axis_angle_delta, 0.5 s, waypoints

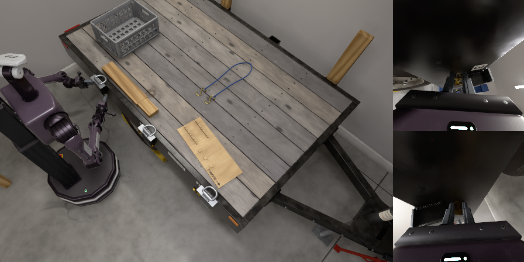R 436 141 636, 72 68 -14, -18 0 -98, 18. L 444 321 634, 66 -73 20, -27 2 96, 18. Base. Camera 83 -1109 2246, 35 33 -88, 73 -68 4

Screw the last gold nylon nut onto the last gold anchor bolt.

right position: 0.1 0.4 0.1; rotation: 0.08 0.99 0.14 11.3; gripper: 0.0
left position: -0.1 0.4 0.0; rotation: -0.01 -1.00 0.05 18.9; gripper: 0.0
